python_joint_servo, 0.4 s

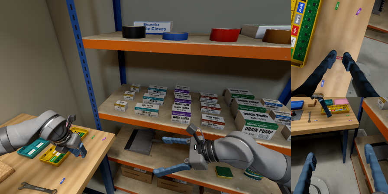R joints 32 63 -41 137 -122 53 -22, 438 -101 152, 39 74 -54, 91 -40 11, 124. L joints 77 57 -84 112 -136 88 17, 549 257 59, 29 -9 -95, -24 -97 1, 16. Camera 110 -8 602, 86 -8 -50, -9 -100 0
right.servo_j([0.558, 1.105, -0.709, 2.399, -2.137, 0.920, -0.390])
right.gripper.move(0.124)
left.servo_j([1.336, 0.993, -1.473, 1.950, -2.368, 1.533, 0.294])
left.gripper.move(0.016)

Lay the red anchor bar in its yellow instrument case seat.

left.servo_j([1.341, 0.968, -1.458, 1.856, -2.438, 1.632, 0.523])
left.gripper.move(0.015)
